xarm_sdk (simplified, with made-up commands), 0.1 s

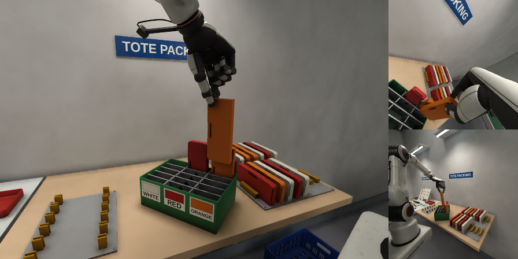R 542 -6 348, -18 -18 -97, 37 -92 11, 4, tips 24 48 176, 24 84 178, 9 64 89, -14 61 79, -31 60 72. Base. Camera 146 399 395, 74 -62 -24, -64 -77 2
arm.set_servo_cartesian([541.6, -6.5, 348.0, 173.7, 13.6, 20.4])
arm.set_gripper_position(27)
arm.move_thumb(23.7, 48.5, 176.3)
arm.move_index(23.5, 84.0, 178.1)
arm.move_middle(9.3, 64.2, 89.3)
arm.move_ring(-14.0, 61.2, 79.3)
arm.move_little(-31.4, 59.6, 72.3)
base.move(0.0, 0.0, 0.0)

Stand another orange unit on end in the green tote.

arm.set_servo_cartesian([541.9, -6.7, 312.6, 173.6, 13.9, 20.3])
arm.set_gripper_position(0)
arm.move_thumb(25.9, 74.5, 167.3)
arm.move_index(26.8, 58.6, 168.4)
arm.move_middle(9.3, 63.9, 89.7)
arm.move_ring(-14.3, 61.1, 79.0)
arm.move_little(-30.9, 59.6, 72.5)
base.move(-0.2, 0.1, 0.0)
